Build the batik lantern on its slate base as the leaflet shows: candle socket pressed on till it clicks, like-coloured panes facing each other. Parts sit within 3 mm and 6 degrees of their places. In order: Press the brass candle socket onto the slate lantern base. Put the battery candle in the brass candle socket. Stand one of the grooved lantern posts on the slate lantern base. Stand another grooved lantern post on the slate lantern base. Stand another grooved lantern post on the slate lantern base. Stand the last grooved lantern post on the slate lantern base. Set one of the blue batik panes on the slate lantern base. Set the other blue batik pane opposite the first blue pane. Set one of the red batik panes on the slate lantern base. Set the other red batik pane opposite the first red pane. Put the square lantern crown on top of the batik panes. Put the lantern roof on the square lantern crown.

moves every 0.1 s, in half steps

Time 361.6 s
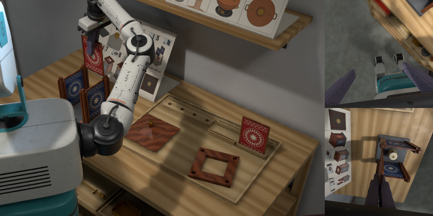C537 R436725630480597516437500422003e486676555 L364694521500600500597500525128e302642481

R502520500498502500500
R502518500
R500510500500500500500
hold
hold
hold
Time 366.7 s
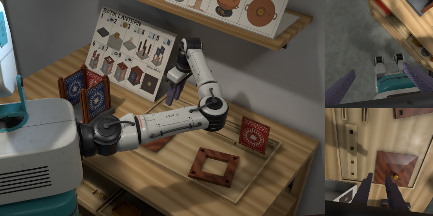C537 R515754591479597515439500421034e538700508 L364694521500600500597500525128e302642481

R598528466
R600526466500500500500
R600526466
R600526468500498498500e502516476
R600526468e502512486
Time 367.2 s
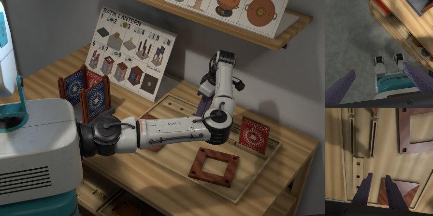C537 R543761582479597515440500420034e540705499 L364694521500600500597500525128e302642481

R598526468e500510492
R590524470
R576520476
R554514482
R534506488
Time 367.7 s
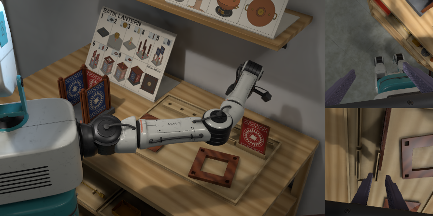C537 R563766575479597515440500420034e540705499 L364694521500600500597500524128e302642481

R516502494
hold
R502500500500500500500
hold
hold
hold
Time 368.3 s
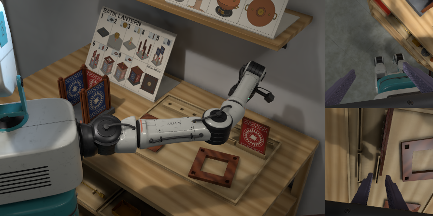C537 R564767574479597515440500420034e540705499 L364694521500600500597500525128e302642481

R518500490500498500500
R538500476
R554500464
R562502456
R560502456500500498500
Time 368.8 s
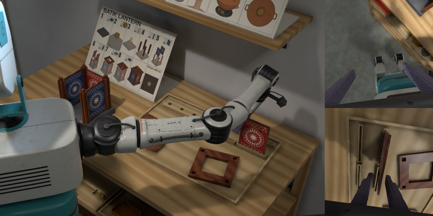C537 R575767567478596515441500419034e540704500 L364694521500600500597500524128e302642481

R552500464
R540500474
R526500482
R512500490
hold
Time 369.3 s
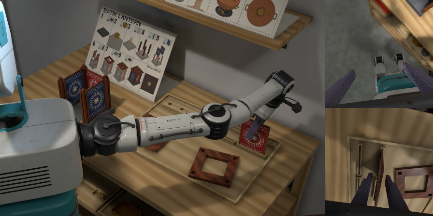C537 R584766560479597515441500419034e540703503 L364694521500600500597500525128e302642481

hold
hold
R502500500500500500466
hold
hold
hold
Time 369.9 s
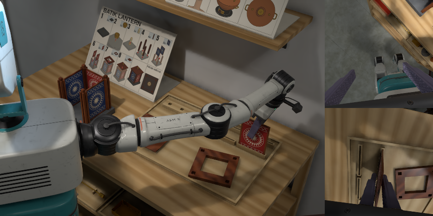C537 R584766560479597515441500419004e539703503 L364694521500600500597500525128e302642481

hold
hold
R500490500
R500472500
R494466500
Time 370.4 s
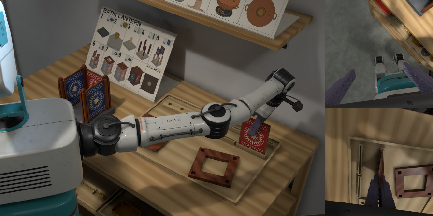C537 R584765560479597515441500419003e539703503 L364694521500600500597500525128e302642481

R484472500
R464482500
R438490500e508534444
R418492500e504542440
R402492502
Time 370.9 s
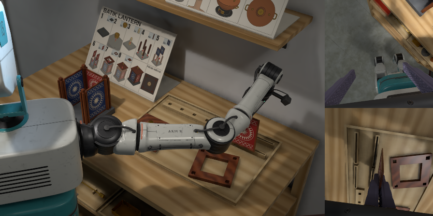C537 R572759561481597515441501419003e541709491 L364694521500600500597500524128e302642481

R392492502
R390490504
R390488508e498516482
R390486512e498512492
R390482516e500502502
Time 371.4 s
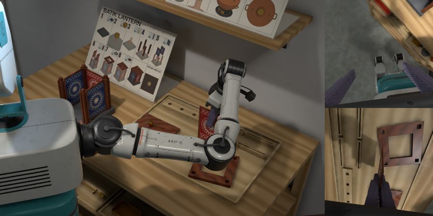C537 R543756562481597516441501419003e540714482 L364694521500600500597500525128e302642481

R392478520e502492514
R396474526e502488528
R400468534500502504500e502480542
R404462538e500472556
R408454542
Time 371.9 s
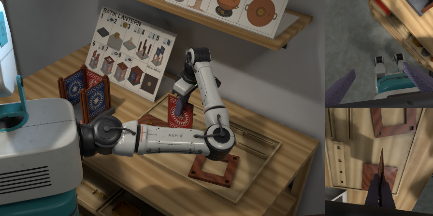C537 R518749569480597516440500420003e541710491 L364694521500600500597500524128e302642481

R414448546
R418446548
R420442546
R420440542500502500500
R418440538
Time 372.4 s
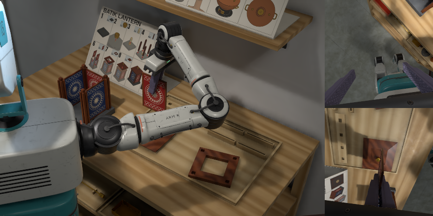C537 R495734582480597515440500420003e537697511 L364694521500600500597500525128e302642481

R416440534
R414440532
R410444528
R408450528500502502500e452446554
R404458526
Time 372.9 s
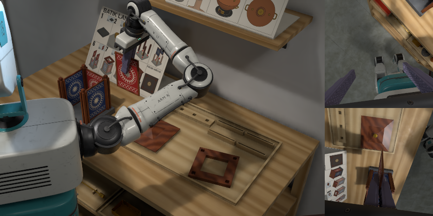C537 R468717591480597515439500421003e526683528 L364694521500600500597500525128e302642481

R402464526
R398478528
R396490528
R396500528502502500500
R396506530
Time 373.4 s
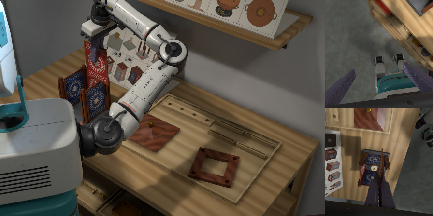C537 R441712599480597515438500421003e507673543 L364694521500600500597500524128e303642481

R398516530e428482538
R406520528
R426522522
R448520516500502502500
R472520508
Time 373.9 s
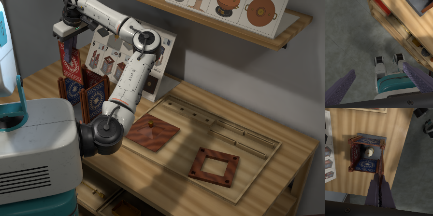C537 R418717605480597515437500422003e490670552 L364694521500600500597500525128e302642481

R490518504
R500512500
hold
hold
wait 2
R500504502502500500500
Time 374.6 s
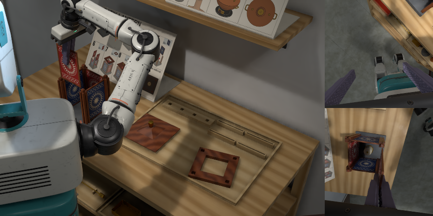C537 R417720606480597516437500422003e490672552 L364694521500600500597500525128e302642481

R502510504
R502516502
R500520500
R500520500
R500520500
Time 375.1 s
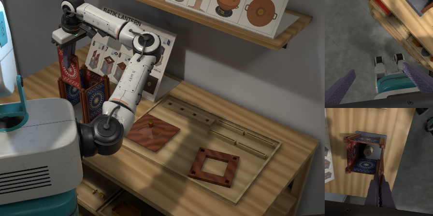C537 R417724606480597517437500422003e491673553 L364694521500600500597500525128e302642481

R500520500
R500518500
hold
R500502500
hold
hold
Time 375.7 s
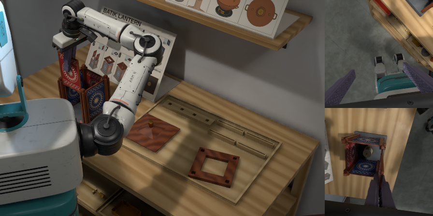C537 R417728606480597517437500422003e491675553 L364694521500600500597500525128e302642481

R500522500
R500546500
R500562500
R500568502
R500572500e506522504
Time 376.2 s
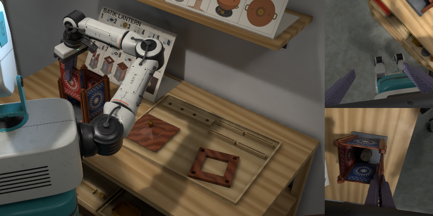C537 R417740606480597516437500422003e493680554 L364694521500600500597500524128e302642481

R500570500
R500568500
R500564500
R500550500
R500536500
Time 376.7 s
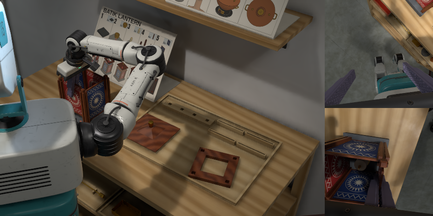C537 R417756606480597516437500422003e494686555 L364694521500600500597500524128e302642481

R500526500
R500520500
R500510500
hold
R500502500
hold
R500502500500500500540
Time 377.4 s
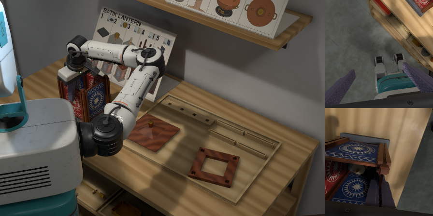C537 R417762606480597517437500422003e494688556 L364694521500600500597500524128e302642481

R500502500500500500540
R500502500500500500540
R500500500500500500540
R500500500500500500519
hold
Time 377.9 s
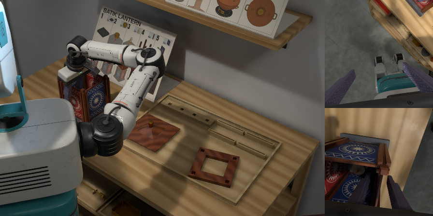C537 R417762606480597516437500422043e494688556 L364694521500600500597500524128e302642481

hold
hold
R500494500
R500474500
R500452500
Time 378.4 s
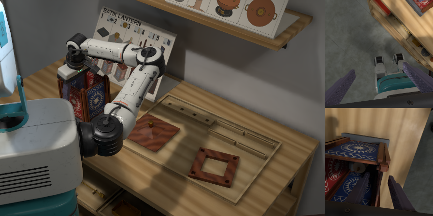C537 R417758606480597516437500422050e494687555 L364694521500600500597500525128e302642481

R500438500
R504432498
R516432492
R536438484e530472478
R558444474500498500500
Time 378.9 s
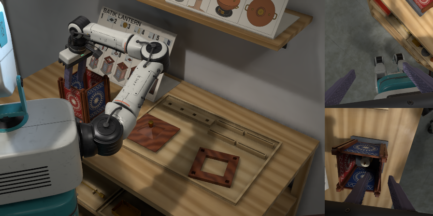C537 R422741604480597517437501422050e497681552 L364694521500600500597500524128e302642481

R576452466
R590470462498496496500
R598488462496494494500
R602508462494492494500
R602522464494492494500
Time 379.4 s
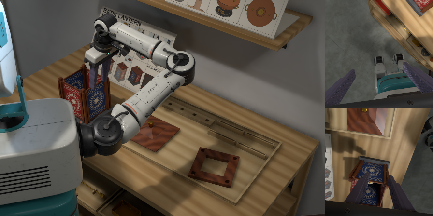C537 R448736594482597514442501419050e516682540 L364694521500600500597499525128e302642481

R600530466494492494500
R600536468496492494500
R600536472496494494500
R600536472494494494500
R600534470496492494500
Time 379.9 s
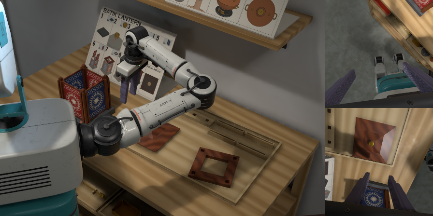C537 R475746585486599509447500415050e531692524 L364694521500600500597500525128e302642481

R600532468496492494500
R598534466496492494500
R596536466496494492500
R594536464496494492500
R594538462498492494500
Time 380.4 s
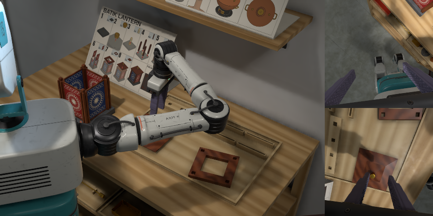C537 R501755575490599505454500411050e539701506 L364694521500600500597500525128e302642481

R596540460498492494500e512530438
R594540462496494494500e510528442
R592540462496494494500e506526446
R592540460496492492500e504522448
R594540460498492492500e502518450
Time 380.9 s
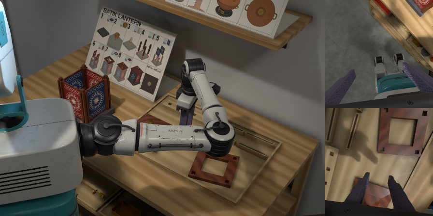C537 R527766564495600502460500408050e541708490 L364694521500600500597500525128e302642481

R594540462498494492500e500516454
R592540462498494494500e498516460
R590542462498492494500e498510466
R580538464e498508472
R564532472498498496500e498506480
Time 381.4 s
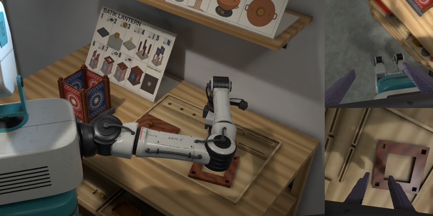C537 R551777554499600500465500406050e541712480 L364694521500600500597500525128e302642481

R542524482
R522518492500500498500
R508510496
hold
R500500500
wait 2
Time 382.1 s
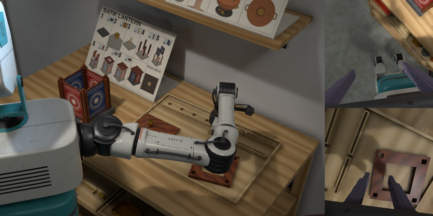C537 R555780552500600500466500406050e540712478 L364694521500600500597500525128e302642481

R500514502
R500528502
R500530502
R500524500
R498514500
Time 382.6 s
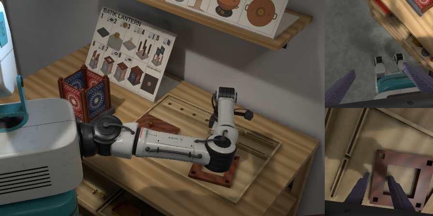C537 R555786552500600500465500406050e541712479 L364694521500600500597500524128e302642481

hold
R500500500
hold
R500500500500500500460
R500500500500500500460
R500500500500500500460
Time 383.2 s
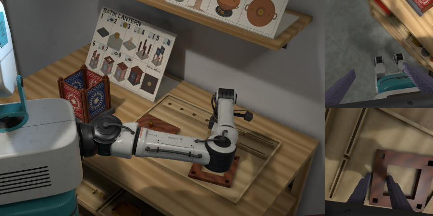C537 R555787552500600500466500406034e541712479 L364694521500600500597500525128e302642481

R500500500500500500460
R500500500500500500490
R500500500500500500490
R500498500500500500490
R498486500
R494474504e500502504
R480468514e500502510
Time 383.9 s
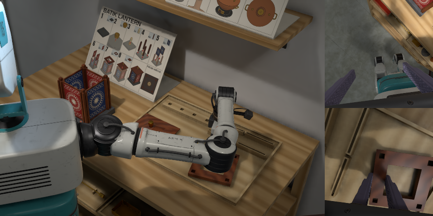C537 R554784553500600500466500406032e540712479 L364694521500600500597500524128e302642481

R460464526e502496522
R440458538498504500500e504488536
R428452546498506500500e502488544
R422450550500506500500
R422450552500508502500
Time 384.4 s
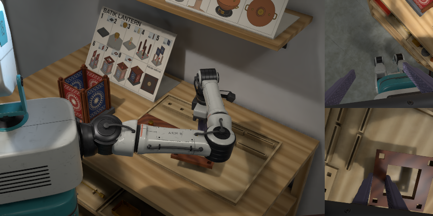C537 R538772563501600500462500408032e541709488 L364694521500600500597500524128e302642481

R422452550500508502500
R422450550500508502500
R422450550500506500500
R422450550500506500500
R422452550500508502500
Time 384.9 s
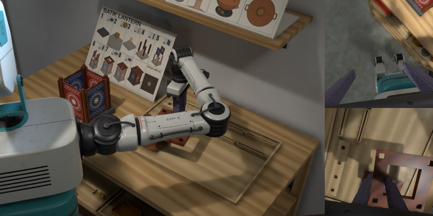C537 R517759577501600500455500411032e539701506 L364694521500600500597500525128e302642481

R422452552500508502500
R422452552500508500500
R422452550500508500500
R422452550500506502500
R424452552500506502500
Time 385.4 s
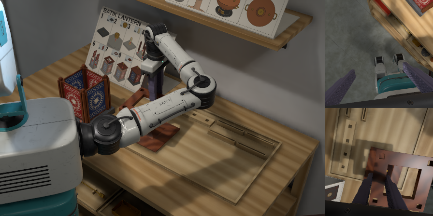C537 R496746591500600499449500414032e529691526 L364694521500600500597500524128e302642481

R422456554502508500500e446458562
R418464554502508500500
R416470554502508500500
R414478552500506500500
R412486554500506500500
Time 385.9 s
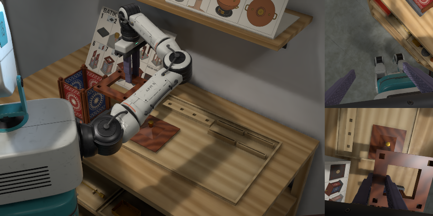C537 R473737606500600500442500418032e512682543 L364694521500600500597500524128e302642481

R410490554502508502500
R410494552502508502500
R412498552502506500500
R412502552500504500500
R416502550
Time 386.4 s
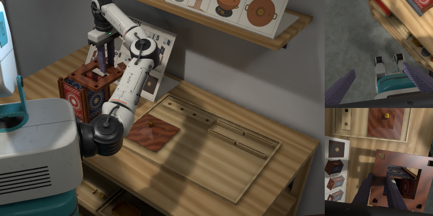C537 R449736621500600499437499422032e486680557 L364694521500600500597500524128e303642481

R432504542502500500500
R450506532
R474510518
R490516506
R500510502
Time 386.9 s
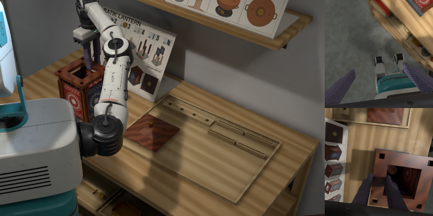C537 R437739628500600500437500422032e468682560 L364694521500600500597500524128e302642481

hold
R500500500
hold
hold
hold
R500504500
